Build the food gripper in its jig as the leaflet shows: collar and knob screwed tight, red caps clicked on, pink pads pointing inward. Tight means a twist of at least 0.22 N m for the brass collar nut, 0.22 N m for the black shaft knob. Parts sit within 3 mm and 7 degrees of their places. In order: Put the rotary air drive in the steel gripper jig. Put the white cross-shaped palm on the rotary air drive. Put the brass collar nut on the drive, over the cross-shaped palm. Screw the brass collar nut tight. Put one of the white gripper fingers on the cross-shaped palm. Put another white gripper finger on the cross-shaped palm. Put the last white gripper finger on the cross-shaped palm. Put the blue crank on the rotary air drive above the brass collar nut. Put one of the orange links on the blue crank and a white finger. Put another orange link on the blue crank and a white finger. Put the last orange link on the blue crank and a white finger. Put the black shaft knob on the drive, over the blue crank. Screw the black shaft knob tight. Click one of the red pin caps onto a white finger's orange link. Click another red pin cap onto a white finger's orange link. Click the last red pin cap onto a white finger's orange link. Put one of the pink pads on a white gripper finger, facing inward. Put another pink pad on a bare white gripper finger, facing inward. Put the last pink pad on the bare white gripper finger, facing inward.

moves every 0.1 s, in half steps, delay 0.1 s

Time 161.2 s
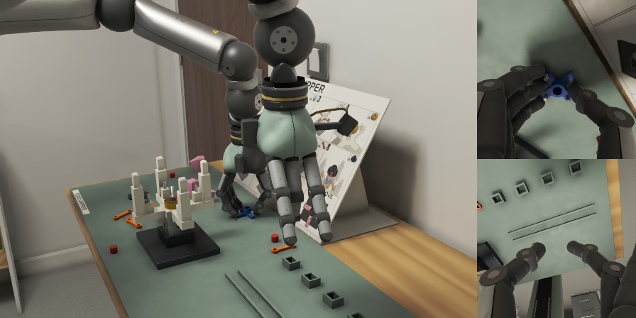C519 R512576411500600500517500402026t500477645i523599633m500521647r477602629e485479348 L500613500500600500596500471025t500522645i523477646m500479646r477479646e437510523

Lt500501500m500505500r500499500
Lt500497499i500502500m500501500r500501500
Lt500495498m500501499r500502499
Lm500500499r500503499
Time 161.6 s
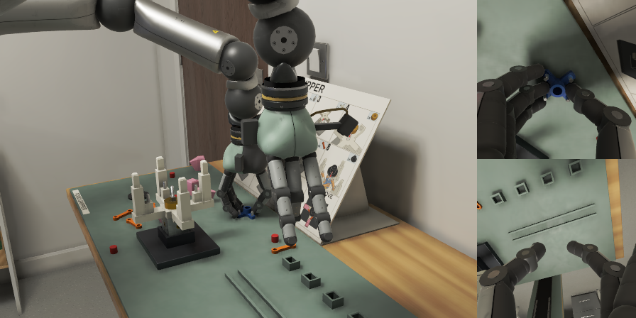C519 R512576411500600500517500401026t500477645i523599633m500521647r477602629e485479348 L500613500500600500596500471019t500520645i523477646m500484647r477480647e436510523

Li500503499m500501499r500504499
L496496500
L496474500
L493448497498502499500t500496499r500502500
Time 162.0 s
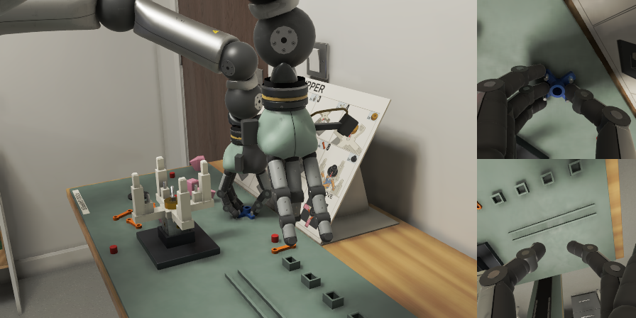C519 R512576411500600500517500401026t500477645i523599633m500521647r477602629e485479348 L500613500500600500596500471016t500518644i523479646m500484646r477482646e436510523

L477420483498510499500t500496499m500501500
L462398469498520499500t500495499i500503500m500502500r500501500e482428520
L454388461500526500500t500495498m500503499r500502499e480410510
L451388459500526500500t500494498i500504499m500504499r500503499e478404501
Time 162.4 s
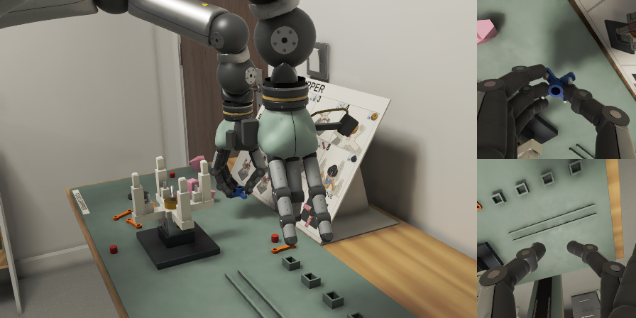C519 R512576411500600500517500402026t500477645i523599633m500521647r477602629e485479348 L496597496500600499593499463014t500516644i523479646m500484646r477483646e433499528

L450386456499526502500t500493498i500506499m500506499r500504499e473398492
L447394453499528502500i500506498m500506498e472410489
L431428439499536502500t500493498e477438493
L415472427499544502500m500507498r500502500
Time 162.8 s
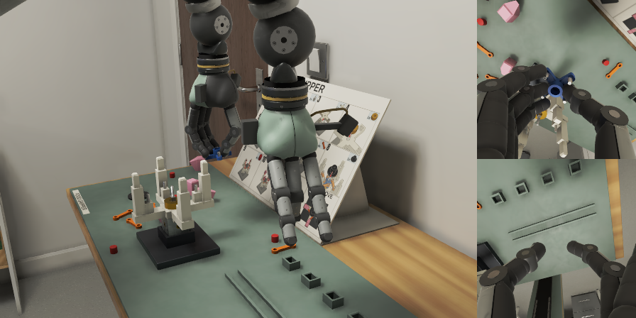C519 R512576411500600500517500401026t500477645i523599633m500521647r477602629e485479348 L485573486501600500583499445013t500515644i523480646m500484646r477487645e427477528

L417512428499546502500t500492497i500506498
L429540436499540502500
L453550458499524502500t500494498i500506499m500506498
L473548478498514499500t500495499i500505499m500505498r500499500
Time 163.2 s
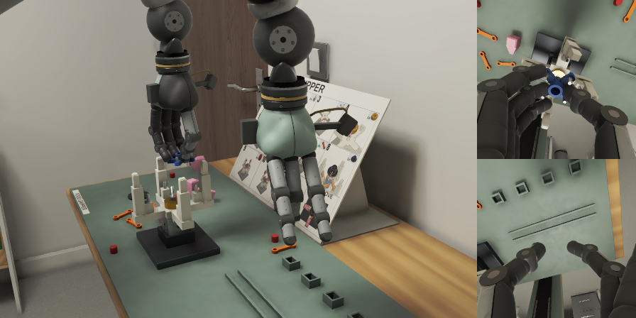C519 R512576411500600500517500401026t500477645i523599633m500521647r477602629e485479348 L468574471500600500562500421013t500515644i523480646m500484646r477488645e426475526

L489528495
L494510499
L496502500
hold
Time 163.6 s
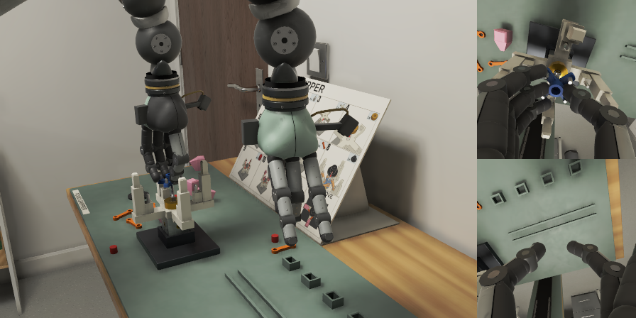C519 R512576411500600500517500401026t500477645i523599633m500521647r477602629e485479348 L465581468500600500557499418013t500516645i523480647m500485646r477488645e428479526

hold
hold
L500498500505492504500
L503498499510486507500
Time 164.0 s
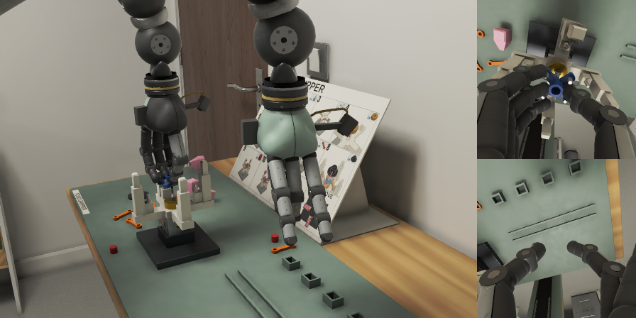C519 R512576411500600500517500401026t500477645i523599633m500521647r477602629e485479348 L465581468500600500558500418013t500516645i523480647m500484646r477487645e428479526

L502504496508488506500
L499512497507492503500
L497518501504496502500
L496518503
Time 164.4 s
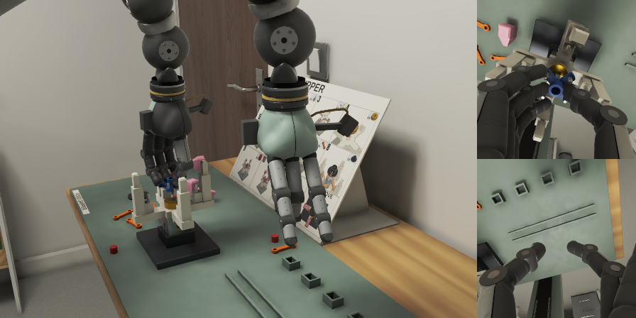C519 R512576411500600500517500401026t500477645i523599633m500521647r477602629e485479348 L465583467495600506564507423013t500516645i523480647m500484646r477487645e432479520

L497512501
L497504501
hold
L498500499
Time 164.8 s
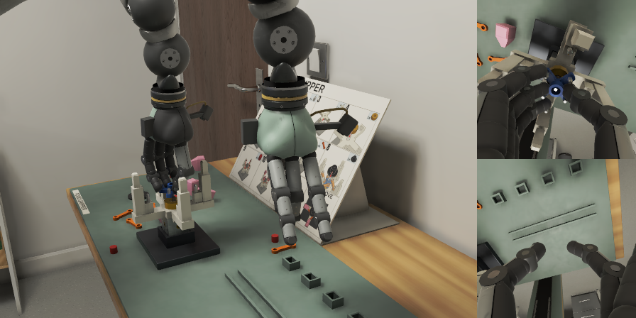C519 R512576411500600500517500402026t500477645i523599633m500521647r477602629e485479348 L465586468495600506564507424013t500516645i523480647m500485646r477487645e433481520

hold
hold
L496498503
hold
hold
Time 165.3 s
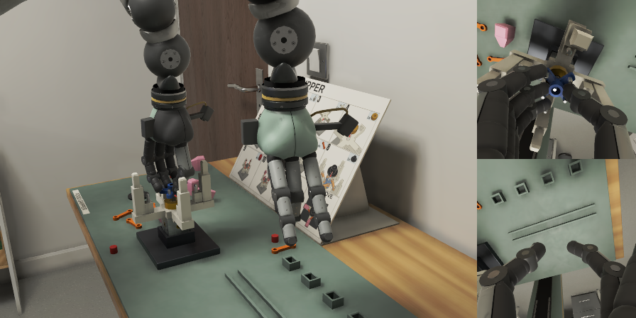C519 R512576411500600500517500401026t500477645i523599633m500521647r477602629e485479348 L466586468495600506564507424013t500516645i523480647m500485646r477487645e433481520

L496500500499498497500
L495504502
L495514502
L497520501
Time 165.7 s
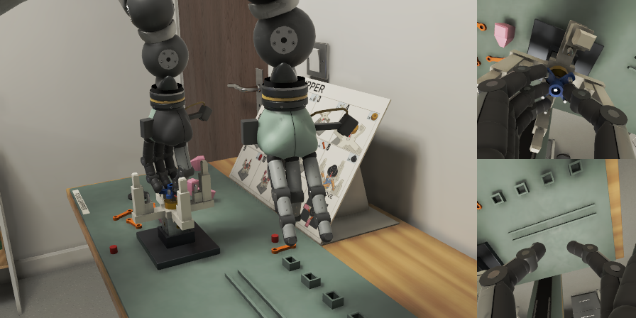C519 R512576411500600500517500402026t500477645i523599633m500521647r477602629e485479348 L465586468496600505565506424013t500516645i523480647m500485646r477487645e433482520

L497512501
L497504501
hold
hold
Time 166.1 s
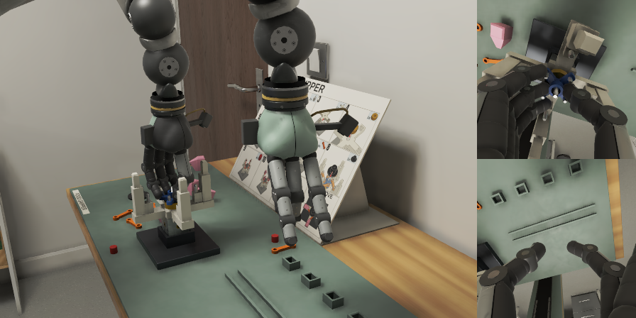C519 R512576411500600500517500401026t500477645i523599633m500521647r477602629e485479348 L465589468496600505565506424013t500516645i523480647m500485646r477487645e433484520

Lt500495498i500504499m500504499
Lt500498500i500501500m500501500
Lt500501500i500499500m500499500
Lr500499500
Lt500501500i500499500m500499500r500498500
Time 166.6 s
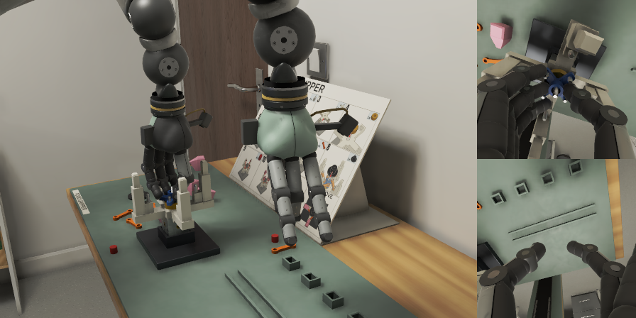C519 R512576411500600500517500401026t500477645i523599633m500521647r477602629e485479348 L465589468496600505565506424015t500516645i523479647m500484647r477487645e433484520

Lt500501500i500499500m500499500
Lt500502500i500498500m500498500r500498500
hold
Li500499500m500499500
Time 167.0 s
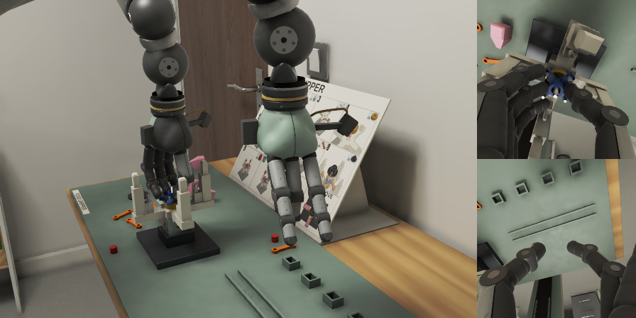C519 R512576411500600500517500401026t500477645i523599633m500521647r477602629e485479348 L465589468496600505565506424018t500518645i523478647m500482647r477485645e433484520

Lt500502500i500501500r500498501
Lr500497501
Li500502500r500497501
Lt500501500i500503500m500499500
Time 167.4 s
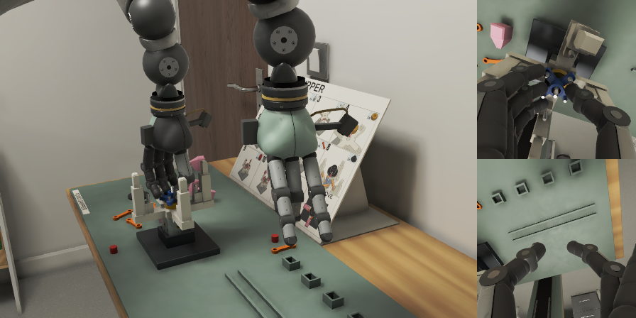C519 R512576411500600500517500402026t500477645i523599633m500521647r477602629e485479348 L465589468496600505565506424020t500520645i523478647m500482647r477483646e433484520

Lr500498501
hold
Lr500499500
L497490501
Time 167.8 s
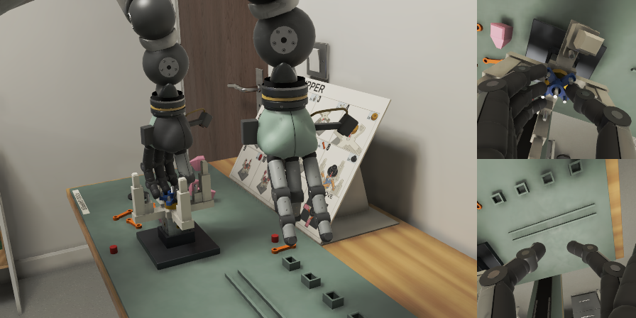C519 R512576411500600500517500402026t500477645i523599633m500521647r477602629e485479348 L465589468496600505565506424021t500520645i523480647m500481647r477481647e433484520

L497472501499500497500i500501500
L497452501495500496500e481468513
L496434500493500497500
L495428502493500497500
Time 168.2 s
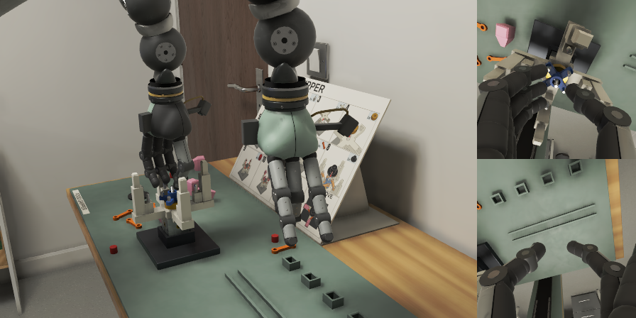C519 R512576411500600500517500401026t500477645i523599633m500521647r477602629e485479348 L465582468498600503565503424022t500520645i523481647m500481647r477481646e431480522

L496442503
L499464502498500499500
L498482499498500499500
hold
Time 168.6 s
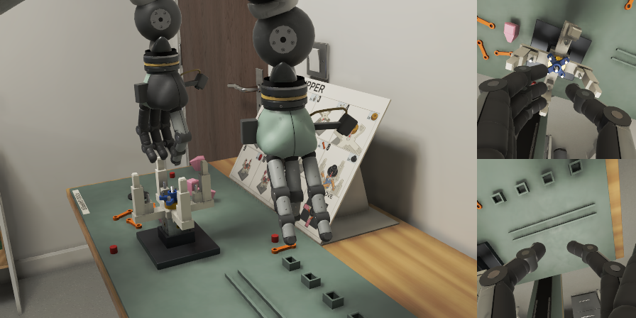C519 R512576411500600500517500402026t500477645i523599633m500521647r477602629e485479348 L465571468500600500565500424022t500520645i523481647m500481647r477481646e426473525

hold
hold
Lt500506502i500491502m500495502r500491503
Lt500522505i500473505m500479504r500473506
Lt500541504i500436495m500460504r500436495
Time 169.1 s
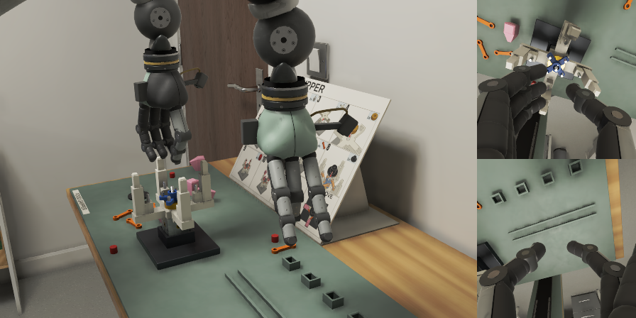C519 R512576411500600500517500401026t500477645i523599633m500521647r477602629e485479348 L465571468500600500565500424026t500522646i523477648m500479648r477477648e426473525

Lt500548499i500430484m500452499r500430484
Li500444478m500463496r500444479
hold
Lt500513496i500486490m500492497r500487490
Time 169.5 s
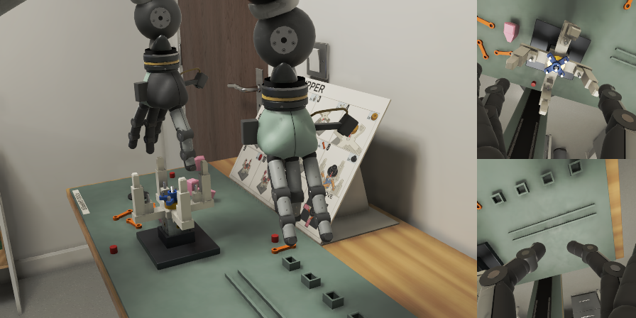C519 R512576411500600500517500401026t500477645i523599633m500521647r477602629e485479348 L465571468500600500565500424118t500567648i523407636m500431649r477406636e426473525

Lr500494495
Rm500501500 Lt500504498
Rt500495502m500506502
Rt500479505m500521504
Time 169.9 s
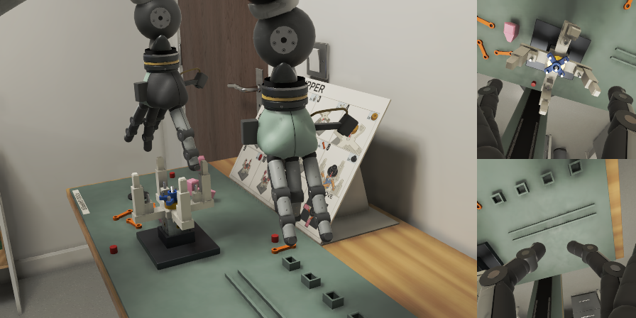C519 R512576411500600500517500401026t500477645i523599633m500521647r477602629e485479348 L465571468500600500565500424126t500575645i523397629m500426647r477397629e426473525

Rt500461504m500539503
Rt500454499m500546498
Rm500536496
hold
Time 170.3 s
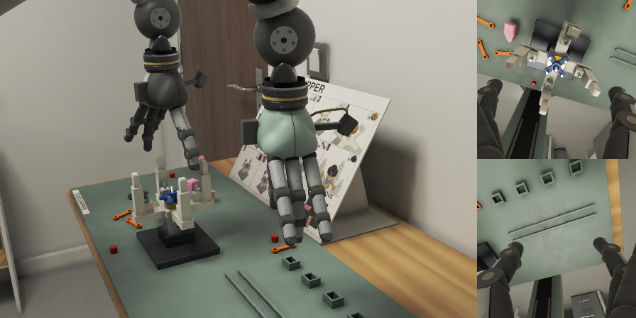C519 R512576411500600500517500401102t500441650i523599633m500561650r477602629e485479348 L465571468500600500565500424126t500575645i523397629m500426647r477397629e426473525

Rt500488496
Rm500502499
Rt500497498m500499499 L496500503t500499500m500501500
Rt500502499m500496500 L490498522500492500500t500495500m500504500
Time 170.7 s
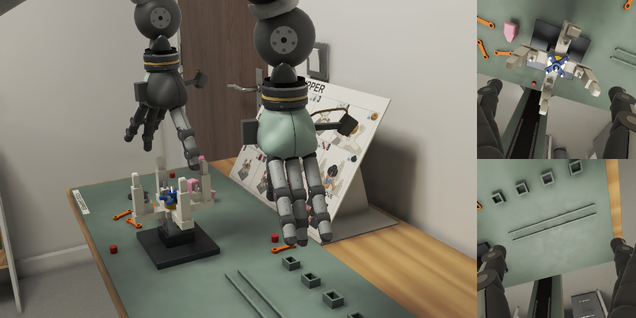C519 R512576411500600500517500401126t500426646i523599633m500574647r477602629e485479348 L465571468500600500565500424126t500575645i523397629m500426647r477397629e426473525

R496496500501502498500t500506500m500493500 L481498546500480500500t500492500m500508500
Rt500509500m500490500 L469502576501466498500t500489500m500510500
Rt500511500m500489500 L457510601501454498500t500489500m500511500
Rt500509499m500489499 L456534603500454500500t500491500m500511500e444526577
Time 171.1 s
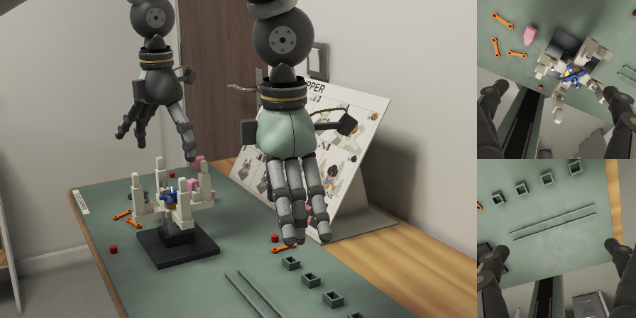C519 R512576411500600501516501401114t500433646i523599633m500564647r477602629e485479347 L461572480500600500578500438112t500566645i523397629m500436647r477397629e420474534

Rt500508499m500490499 L461564592500458500500t500493500m500511500e457542564
Rt500506500m500489500 L469586576500464500500t500494500m500511500e468556554
Rt500506500m500489500 L470602568500468500500t500494500m500511500
Rt500507500m500488498 L472606564502470501500t500494499m500511497
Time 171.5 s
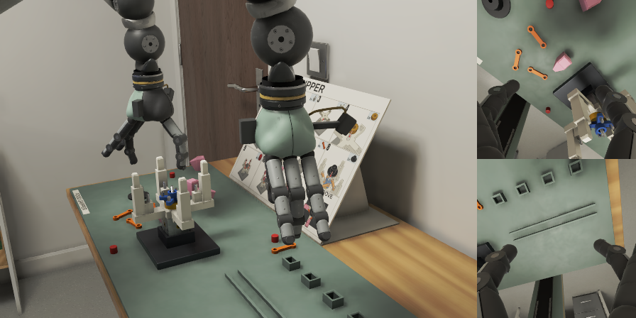C519 R512576411500600500516500401092t500442645i523599633m500552646r477602629e485479347 L453587500500600500594500465091t500558646i523397629m500449647r477397629e410483549

Rt500508500m500488493 L474602561500472500500t500493500m500511493
R497498501t500509500m500488488 L477584549501478498500t500492500m500511489
Rt500509499m500489486 L481560535501484498500t500491498m500510486
Rt500509496m500490490 L491534518t500491496m500510490
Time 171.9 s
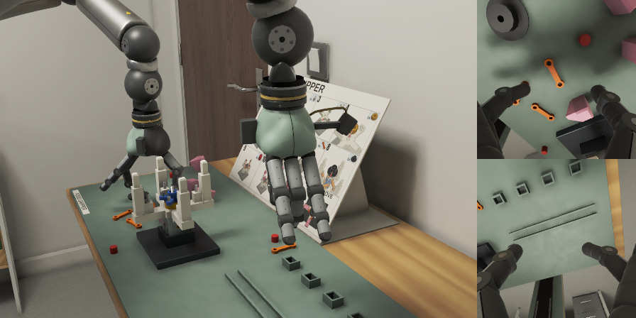C519 R512576412500600500516500401068t500450645i523599633m500536638r477602629e485479347 L449608512500600500599500483069t500551645i523397629m500463639r477397629e405497557

Rt500509493m500490495 L495514506t500491492m500510494
Rt500509490m500490499 L498502499t500491490m500511498
Rt500509487m500489500 Lt500490487m500510499
Rt500510489m500495500 Lt500490490m500505500
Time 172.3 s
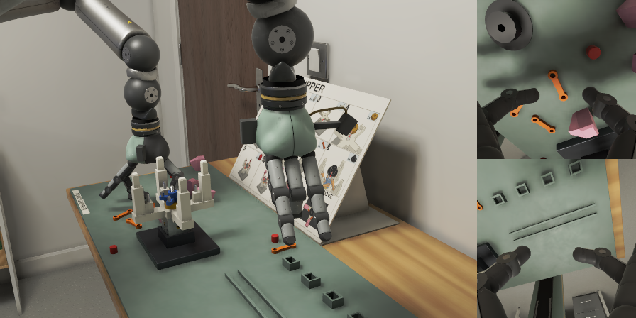C519 R512576411500600500516500401045t500461638i523599633m500524631r477602629e485479347 L448611513500600500599500485046t500539637i523397629m500475631r477397629e403500558

Rt500509493m500495500 Lt500491494m500505500
Rt500508497 Lt500493498
Rt500506500 Lt500494500
Rt500506501 Lt500494500m500501500
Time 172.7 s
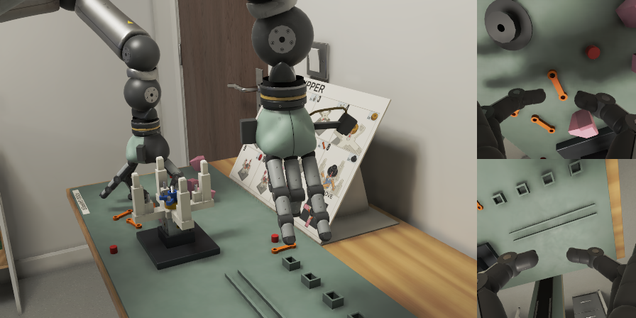C519 R512576411500600500516500401029t500472628i523599633m500518631r477602629e485479347 L448611513500600500599500485030t500528629i523397629m500481631r477397629e403500558

Rt500506501 Lt500494500
Rt500505500 Lt500495500
R496498498t500505500 L499500497t500496500
Rt500500499i500504497m500498499 Lt500500499m500503499r500501501
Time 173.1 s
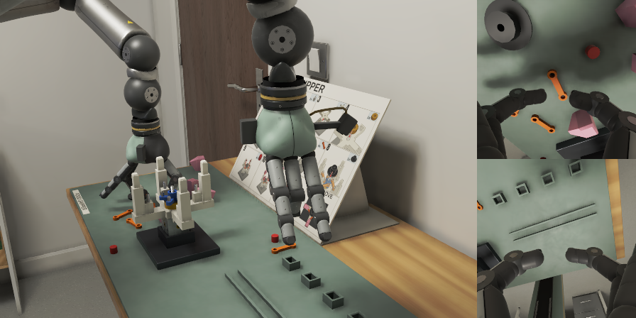C519 R512576411500600500516500401023t500477629i523599633m500518631r477602629e485479347 L448611513500600500599500485023t500523629i523397629m500481631r477397629e403500558

Rt500503498i500502498m500494497r500497502 Lt500501500m500500499r500501500
R498498499t500502500i500504497m500500499r500500499 Lt500500499m500501500
Rm500502500r500501499 Lt500498500m500499500r500499499
R498498499 L498502499500496500500m500499501r500496496
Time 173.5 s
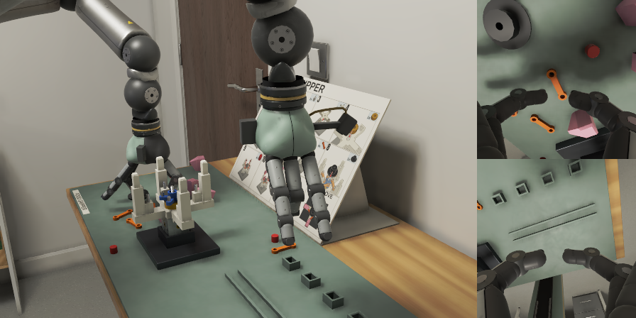C519 R512576411500600500516500401018t500480628i523602630m500515629r477601630e485479347 L448611513500600500599500485022t500522629i523397629m500482630r477401632e404500558

Rm500502501r500501500 L496514500502490501500r500496496e512504493
L494524499502490501500
L494524499500494500500r500496497
Ri500502498 L496522500
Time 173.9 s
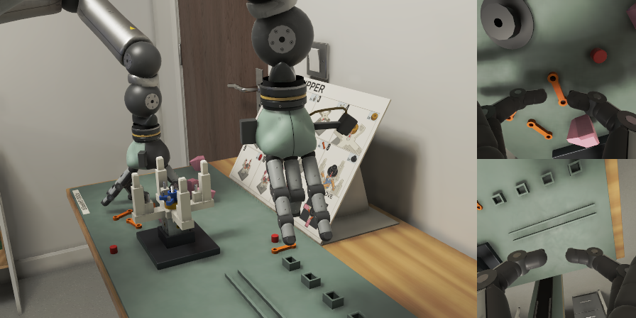C519 R512576411500600500516500401020t500480629i523601631m500518630r477603629e485479347 L448615513500600501600500491021t500521629i523397629m500482631r477401632e405502557

L496516500r500496497
L498510499r500499499
hold
hold
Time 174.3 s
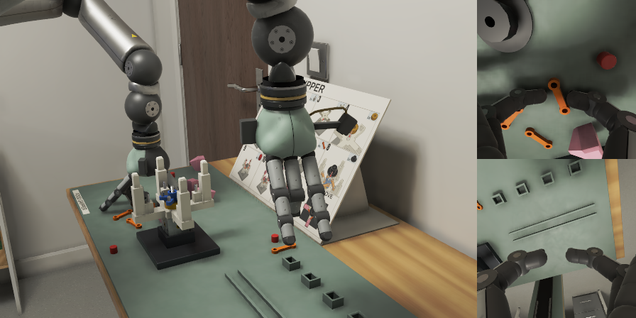C519 R512576411500600500516500401020t500480629i523601631m500518630r477602629e485479347 L448618513500600500600500491021t500521629i523397629m500482631r477397629e406504557

hold
L498500499
L498502499r500498498
hold
L497502501
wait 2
L497498501t500499501
L497494501m500502500r500498498
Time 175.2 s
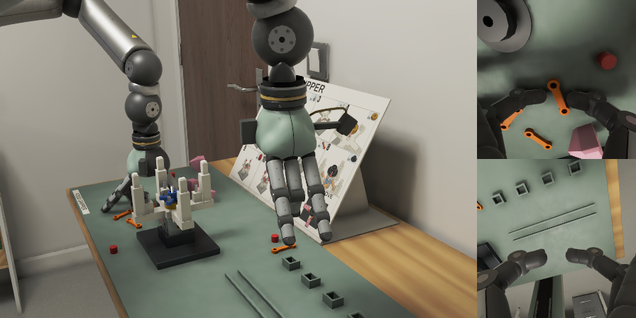C519 R512576411500600500516500401020t500480629i523601631m500518630r477602629e485479347 L448618513500600500600500491021t500520629i523397629m500482630r477399631e406504557

L498494499t500495500m500505500
Lt500495500
Lm500505500
Lt500496500m500505500
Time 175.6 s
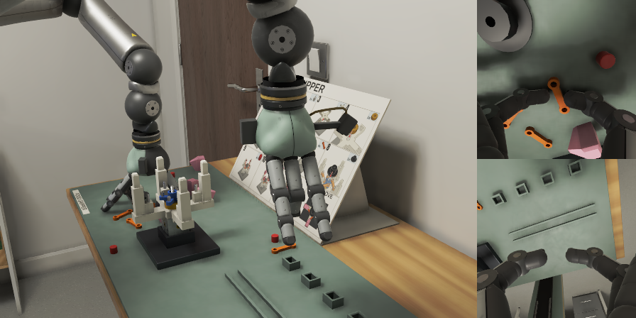C519 R512576411500600500516500401020t500480629i523601631m500518630r477602629e485479347 L448618513500600500600500491013t500517629i523397629m500486631r477400631e406504557

Lt500497500m500505500
Lt500497500m500505500
Lt500496500m500505500
Lt500496500m500505500
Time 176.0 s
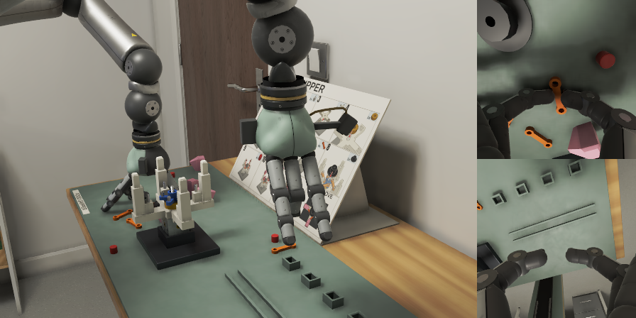C519 R512576411500600500516500401020t500480629i523601631m500518630r477602629e485479347 L448618513500600500600500491005t500514629i523397629m500491631r477400631e406504557

Lt500500499m500502499
Lt500498497i500502501m500505496r500499499
Lt500496496i500505504m500508494r500503502
Lt500498498i500506505m500504497r500505504
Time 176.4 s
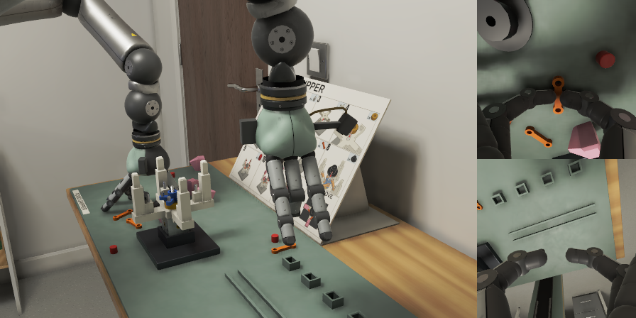C519 R512576411500600500516500401020t500480629i523601631m500518630r477602629e485479347 L448618513500600500600500491003t500513629i523399630m500492630r477400632e406504557

L498496499t500497499i500506505m500505498
L498482499i500506505m500506497r500502502
L498464499t500496498i500506505r500502502
L501456494t500495497i500507505m500508496r500502501
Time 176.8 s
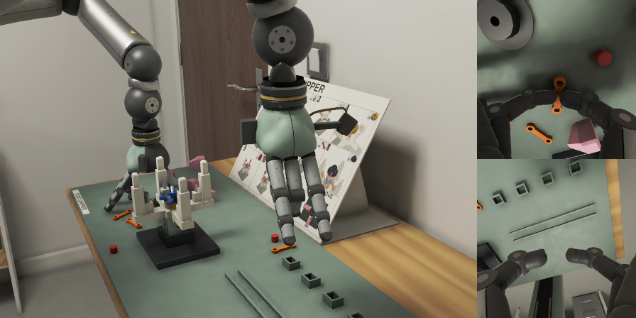C519 R512576411500600500516500401020t500480629i523601631m500518630r477602629e485479347 L448615513500600500600500491002t500513629i523405636m500493630r477407637e405503557

L501452487500498500500r500503502
L507438475
L510424465t500494497i500503502r500500499e516454481
L514410456i500504502r500499499e518444475
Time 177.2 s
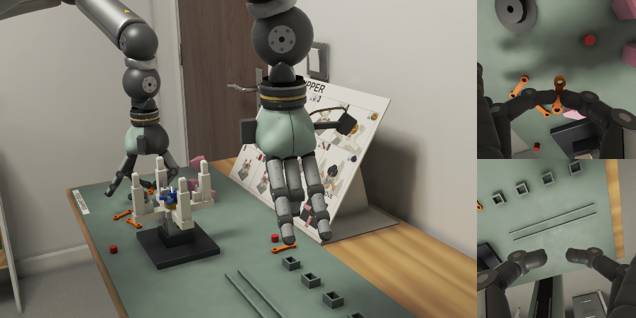C519 R512576411500600500516500401020t500480629i523601631m500518630r477602629e485479347 L449603509500600500600500492002t500513629i523411640m500493630r477412641e405497557

L517400450e517440473
L516394448500498500500e514440469
L517398444i500503502e518430458
L523426427499498502500i500504502e535432439
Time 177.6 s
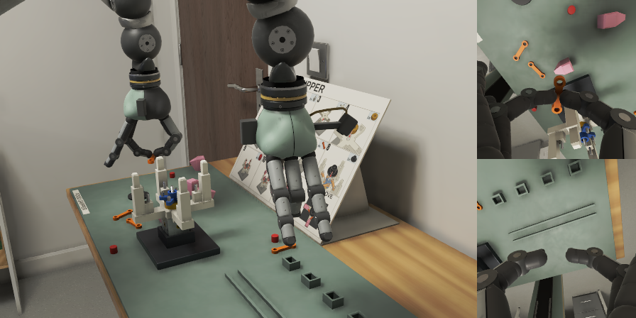C519 R512576411500600500516500401020t500480629i523601631m500518630r477602629e485479347 L453581498500600500600500493002t500513629i523415642m500493631r477415643e408484551

L528458412e555460431
L528478412500498500500e557484436
L522494429e546498449
L514510451i500502501e535508463
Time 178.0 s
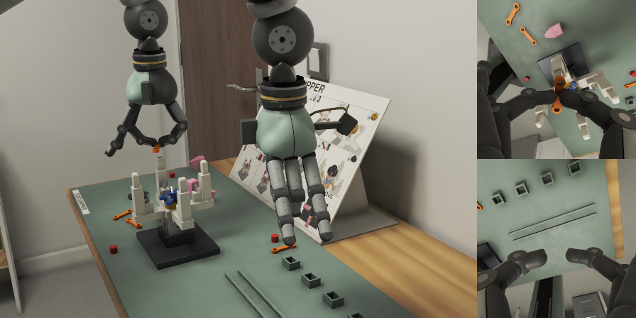C519 R512576411500600500516500401020t500480629i523601631m500518630r477602629e485479347 L458572480500600501600500494002t500513629i523419644m500493631r477415643e417474537

L506524472e525514479
L501534489498500499500
L499540497
L497538501
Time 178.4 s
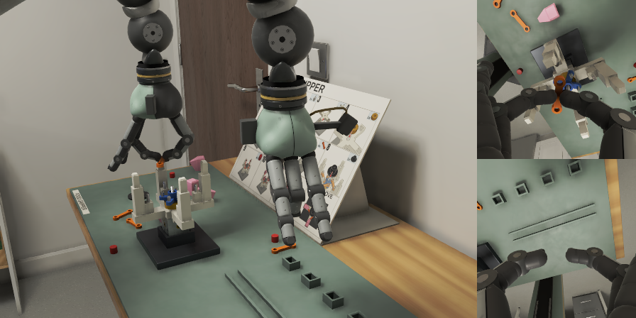C519 R512576411500600500516500401020t500480629i523601631m500518630r477602629e485479347 L460578474499600500600501494002t500513629i523421645m500493631r477415643e423476531

L497532501
L497520501
L496506500
L496500500
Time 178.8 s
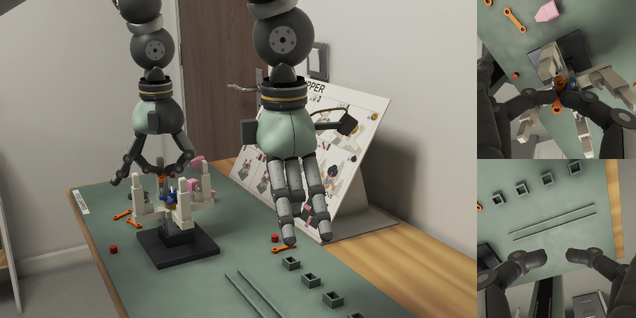C519 R512576411500600500516500401020t500480629i523601631m500518630r477602629e485479347 L461584474499600500600501494002t500513629i523421645m500493631r477415643e426481531

hold
hold
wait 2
L496508503500492500500
L493514506500488500500
